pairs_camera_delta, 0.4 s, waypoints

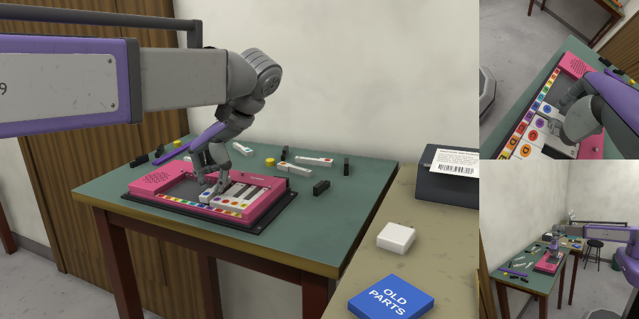R -52 53 718, 10 97 20, -84 -2 55, 1, tips 15 33 121, 15 64 122, 7 34 78, -8 30 71, -17 31 63. Base. Camera 1214, -7 -93 -37

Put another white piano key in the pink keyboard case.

position x=+0 y=+1 z=+0 rotation rx=+0.0 ry=-0.4 rz=-0.2 grip=+3 thumb thumb_x=+0 thumb_y=-3 thumb_z=+0 index index_x=+0 index_y=+1 index_z=+0 middle middle_x=+0 middle_y=+0 middle_z=+0 ring ring_x=+0 ring_y=+0 ring_z=-1 little little_x=+0 little_y=+0 little_z=+2 | base forward=+0 left=+0 turn_left=+0.0
